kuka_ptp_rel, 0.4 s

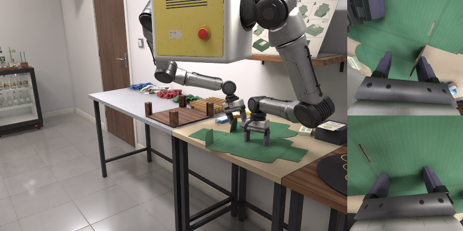R joints 19 21 -62 94 29 -87 60, 344 -79 15, -5 0 -100, 4 100 0, 80. L joints 41 28 -80 90 57 -61 59, 432 55 68, -1 -32 -95, 3 95 -32, 60. Torso joints 521. Base. Camera -901 -558 540, 76 58 -29, 60 -80 -4

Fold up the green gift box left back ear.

R: PTP_REL {A1 -0.01, A2 -0.10, A3 -0.03, A4 -0.06, A5 -0.03, A6 0.02, A7 0.03}
R: GRIP(80.0)
L: PTP_REL {A1 -0.74, A2 -6.89, A3 -2.33, A4 -7.59, A5 -5.23, A6 -1.60, A7 2.35}
L: GRIP(60.0)
